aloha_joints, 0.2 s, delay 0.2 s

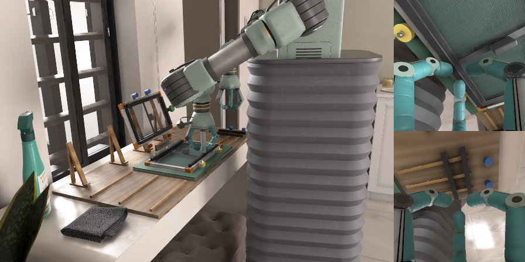R joints 89 74 -124 134 -138 77 10, 295 -350 137, 0 0 -100, -84 -55 0, 24, tips 0 -20 133, 17 10 133, -17 10 132. L joints 60 11 -98 102 89 -102 -68, 358 -23 54, 0 0 -100, 97 -25 0, 22, tips 0 19 133, 16 -10 133, -17 -10 133. Torso joints 496. Base. Camera 114 1224 504, 20 -94 -28, -98 -20 -3
[1.046, 0.187, -1.705, 1.785, 1.561, -1.773, -1.183, 0.16, 0.000, 0.019, 0.133, 0.016, -0.010, 0.133, -0.017, -0.010, 0.133, 1.559, 1.297, -2.172, 2.331, -2.403, 1.350, 0.176, 0.17, 0.000, -0.020, 0.133, 0.017, 0.010, 0.133, -0.017, 0.010, 0.132, 0.496, 0.000, 0.000, 0.000]

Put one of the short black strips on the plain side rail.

[1.089, 0.262, -1.673, 1.861, 1.621, -1.808, -1.187, 0.16, 0.000, 0.019, 0.133, 0.017, -0.010, 0.133, -0.017, -0.010, 0.133, 1.459, 1.222, -2.191, 2.268, -2.461, 1.255, -0.044, 0.17, 0.000, -0.020, 0.133, 0.018, 0.010, 0.133, -0.017, 0.010, 0.132, 0.495, 0.000, 0.000, 0.000]
